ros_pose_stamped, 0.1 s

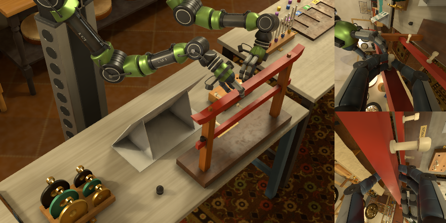R 703 3 367, 45 29 -84, -86 38 -33, 32, tips 0 -24 145, 12 24 146, -12 24 146. L 687 95 364, 3 -94 -34, 4 34 -94, 4, tips 0 11 145, 12 -11 147, -12 -10 146. Base. Camera 1161 -1202 1587, -37 58 -72, 84 54 1
right_pose: {position: {x: 0.7030, y: 0.0031, z: 0.3670}, orientation: {x: -0.555, y: 0.783, z: -0.015, w: 0.279}}
right_gripper: {position: 0.0315}
right_thumb: {thumb_x: 0.0000, thumb_y: -0.0244, thumb_z: 0.1447}
right_index: {index_x: 0.0115, index_y: 0.0242, index_z: 0.1461}
right_middle: {middle_x: -0.0115, middle_y: 0.0244, middle_z: 0.1461}
left_pose: {position: {x: 0.6874, y: 0.0952, z: 0.3637}, orientation: {x: 0.009, y: 0.819, z: -0.574, w: 0.026}}
left_gripper: {position: 0.0039}
left_thumb: {thumb_x: 0.0000, thumb_y: 0.0105, thumb_z: 0.1446}
left_index: {index_x: 0.0115, index_y: -0.0108, index_z: 0.1469}
left_middle: {middle_x: -0.0115, middle_y: -0.0102, middle_z: 0.1457}
base: {forward: 0.0000, left: 0.0000, turn_left: 0.000}

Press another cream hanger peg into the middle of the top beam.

right_pose: {position: {x: 0.7040, y: 0.0026, z: 0.3669}, orientation: {x: -0.552, y: 0.784, z: -0.018, w: 0.281}}
right_gripper: {position: 0.0326}
right_thumb: {thumb_x: 0.0000, thumb_y: -0.0264, thumb_z: 0.1447}
right_index: {index_x: 0.0115, index_y: 0.0252, index_z: 0.1461}
right_middle: {middle_x: -0.0115, middle_y: 0.0254, middle_z: 0.1461}
left_pose: {position: {x: 0.6864, y: 0.0959, z: 0.3638}, orientation: {x: 0.009, y: 0.819, z: -0.574, w: 0.025}}
left_gripper: {position: 0.0047}
left_thumb: {thumb_x: 0.0000, thumb_y: 0.0113, thumb_z: 0.1446}
left_index: {index_x: 0.0115, index_y: -0.0118, index_z: 0.1469}
left_middle: {middle_x: -0.0115, middle_y: -0.0122, middle_z: 0.1457}
base: {forward: 0.0000, left: 0.0001, turn_left: 0.000}
